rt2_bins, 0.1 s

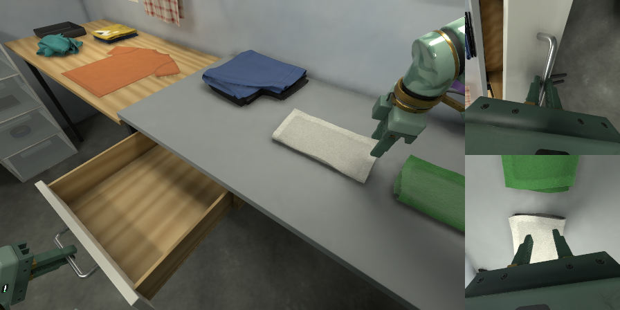R 650 -136 913, 17 -1 -98, -98 1 -17, 40. L 227 437 739, 75 -23 -62, -59 17 -79, 12. Base. Head 22 46. Camera 200 30 1245, 64 26 -72, 38 -93 0

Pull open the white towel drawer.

0 128 128 128 128 128 128 161 125 129 128 128 128 128 255 128 128 128 128 128
